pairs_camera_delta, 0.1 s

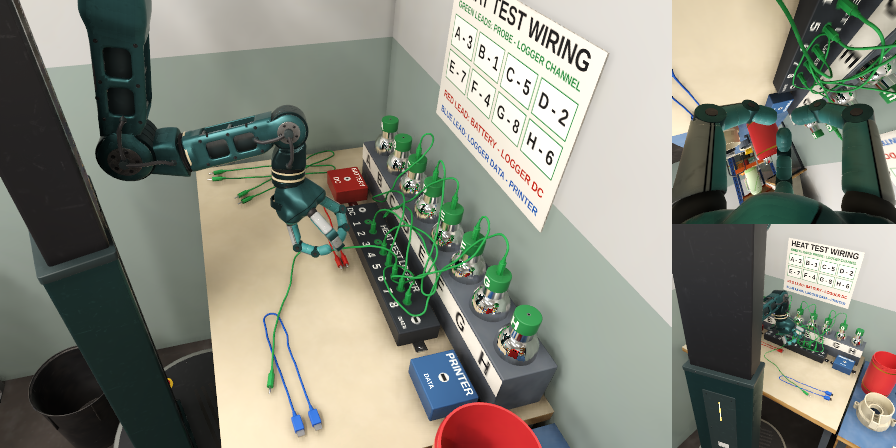R 3 45 924, 60 75 26, 78 -50 -37, 20, tips 0 -18 137, 16 9 136, -16 9 137. Base. Camera 797, 1 -76 -65

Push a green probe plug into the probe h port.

position x=-12 y=+25 z=-13 rotation rx=+5.9 ry=+13.4 rz=+7.6 grip=+1 thumb thumb_x=+0 thumb_y=-1 thumb_z=+0 index index_x=+0 index_y=+0 index_z=+0 middle middle_x=-1 middle_y=+0 middle_z=+0 | base forward=+0 left=+0 turn_left=+0.0
